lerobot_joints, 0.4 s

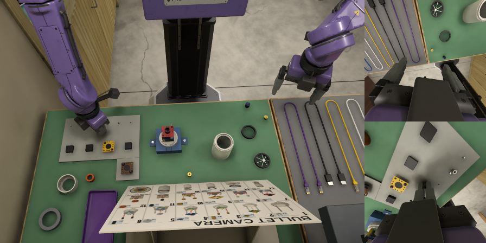R joints 137 18 -5 113 -18 -28 60, 441 -331 22, 0 -1 -100, -71 -70 0, 8. L joints 145 52 35 119 -42 -84 48, 440 252 174, 0 0 -100, -39 -92 0, 94. Torso joints 766. Base. Camera 833 -86 796, -46 3 -89, 6 100 0
{"right_j1.pos": 137.5, "right_j2.pos": 17.7, "right_j3.pos": -4.6, "right_j4.pos": 112.9, "right_j5.pos": -17.9, "right_j6.pos": -28.3, "right_j7.pos": 59.9, "right_grip.pos": 9, "left_j1.pos": 144.6, "left_j2.pos": 52.3, "left_j3.pos": 34.8, "left_j4.pos": 118.5, "left_j5.pos": -41.9, "left_j6.pos": -83.6, "left_j7.pos": 48.1, "left_grip.pos": 100, "t1.pos": 766.2, "forward.pos": 0.0, "left.pos": 0.0, "turn_left.pos": 0.0}

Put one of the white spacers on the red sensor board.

{"right_j1.pos": 138.8, "right_j2.pos": 17.6, "right_j3.pos": -4.7, "right_j4.pos": 113.5, "right_j5.pos": -17.5, "right_j6.pos": -29.1, "right_j7.pos": 60.0, "right_grip.pos": 5, "left_j1.pos": 144.6, "left_j2.pos": 52.3, "left_j3.pos": 34.7, "left_j4.pos": 118.6, "left_j5.pos": -42.0, "left_j6.pos": -83.7, "left_j7.pos": 48.1, "left_grip.pos": 100, "t1.pos": 766.2, "forward.pos": -0.1, "left.pos": 0.0, "turn_left.pos": 0.0}
